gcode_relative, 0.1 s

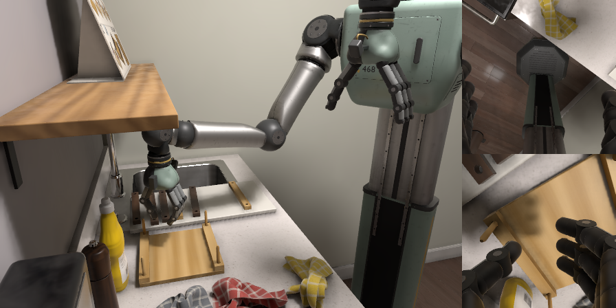R 626 -362 1007, 1 0 -100, -56 83 0, 35, tips 0 -27 145, 23 26 147, 0 26 147, -23 26 147. L 406 63 1327, 0 0 -100, 0 -100 0, 126, tips 0 76 145, 23 -74 147, 0 -74 147, -23 -74 147. Base. Camera 1057 343 1465, -66 -67 -33, -71 70 -1

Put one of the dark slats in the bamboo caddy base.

T1 G91 G1 X-4.7 Y-2.7 Z0.0 A0.0 B-0.1 C-3.9 S35.7
